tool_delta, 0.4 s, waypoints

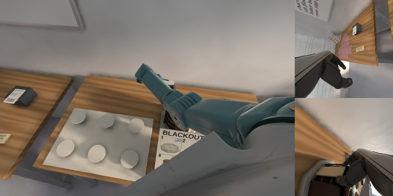R 124 613 476, 31 86 -39, 80 -1 60, 19, tips 14 23 124, 15 71 125, 7 45 62. L -585 432 110, -34 87 -36, 72 -1 -70, 21, tips 15 -22 124, 16 -72 126, 6 -43 74. Base. Head -31 52. Camera 1608, 0 79 61, 100 0 0

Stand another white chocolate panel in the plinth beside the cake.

R503501508500500500484t500515497i502485497m500500500 L500500500500500500501t500500500i500500500m500499500 B500500500
